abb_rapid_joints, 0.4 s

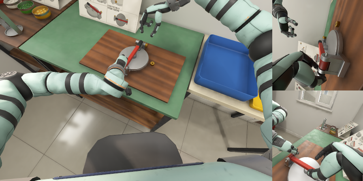R joints 79 49 -52 74 140 -83 8, 566 -92 182, -38 27 -89, 52 85 4, 18, tips 13 18 105, 13 60 105, 5 37 62. L joints 67 35 -76 119 34 -114 93, 504 42 68, 55 33 -77, -79 51 -34, 8, tips 13 -25 104, 13 -54 105, 5 -38 52. Torso joints 204. Base. Head -5 54. Camera 154 -7 502, 43 -5 -90, -8 -100 1
T_ROB_R: MoveAbsJ [79.3,49.4,-52.3,73.9,139.8,-82.6,8.2], vmax, fine, tool0;
T_ROB_R: g_MoveTo 18.3;
T_ROB_R: Set_thumb [12.9,17.7,104.8];
T_ROB_R: Set_index [13.2,60.4,105.0];
T_ROB_R: Set_middle [5.4,36.7,62.1];
T_ROB_L: MoveAbsJ [66.9,34.9,-75.5,119.4,33.6,-114.3,92.9], vmax, fine, tool0;
T_ROB_L: g_MoveTo 8.1;
T_ROB_L: Set_thumb [13.1,-25.3,104.1];
T_ROB_L: Set_index [12.9,-53.9,105.0];
T_ROB_L: Set_middle [5.3,-37.9,52.3];
Set_torso [203.5];
Set_base [0.0,0.0,0.0];
Set_head [-4.9,54.2];

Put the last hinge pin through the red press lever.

T_ROB_R: MoveAbsJ [78.2,49.4,-52.9,77.6,133.5,-86.3,-2.1], vmax, fine, tool0;
T_ROB_R: Set_thumb [13.0,17.7,104.8];
T_ROB_R: Set_index [13.1,60.4,104.9];
T_ROB_R: Set_middle [5.3,36.7,61.9];
T_ROB_L: g_MoveTo 6.9;
T_ROB_L: Set_thumb [13.1,-24.2,104.2];
T_ROB_L: Set_index [13.0,-55.0,105.1];
T_ROB_L: Set_middle [5.3,-37.4,53.0];
Set_head [-4.9,54.0];
